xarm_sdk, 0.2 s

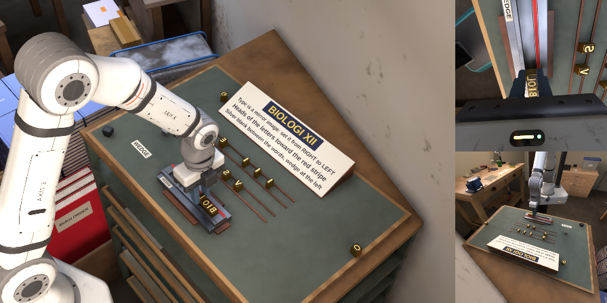R 443 -171 65, 0 0 -100, 91 -41 0, 19. Camera -234 -567 1092, 60 29 -75, 44 -90 0
arm.set_servo_cartesian([443.4, -170.6, 65.0, -180.0, -0.3, 65.8])
arm.set_gripper_position(147)

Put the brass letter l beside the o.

arm.set_servo_cartesian([442.6, -171.0, 58.8, -180.1, -0.3, 65.8])
arm.set_gripper_position(1)
